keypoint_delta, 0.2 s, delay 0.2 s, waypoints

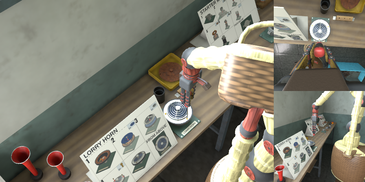R 136 1300 865, 0 100 1, 65 0 76, 30. Base. Camera 1552, -6 82 58, 100 7 0

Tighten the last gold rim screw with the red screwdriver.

R499505501520499522481499477 B500500500
